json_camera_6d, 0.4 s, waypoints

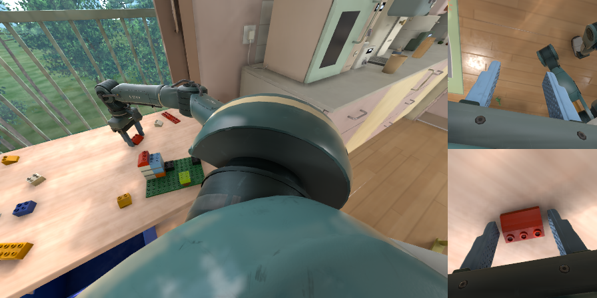R -380 -46 646, 0 71 71, -22 69 -69, 62. L -404 254 56, 0 71 70, 87 -35 36, 54. Base. Head -71 45. Camera 440, 0 -71 -71
{"right": {"position": [-0.380, -0.046, 0.646], "rotation": [0.976, 0.152, -0.159, -0.220, 0.690, -0.689], "gripper": 0.062}, "left": {"position": [-0.404, 0.254, 0.056], "rotation": [-0.500, -0.612, 0.613, 0.866, -0.349, 0.357], "gripper": 0.054}, "base": [0.000, 0.000, 0.000], "head": [-1.240, 0.784]}

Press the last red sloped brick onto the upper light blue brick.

{"right": {"position": [-0.380, -0.046, 0.646], "rotation": [0.976, 0.152, -0.158, -0.220, 0.690, -0.689], "gripper": 0.020}, "left": {"position": [-0.404, 0.254, 0.056], "rotation": [-0.500, -0.612, 0.613, 0.866, -0.349, 0.357], "gripper": 0.054}, "base": [0.000, 0.000, 0.000], "head": [-1.240, 0.784]}
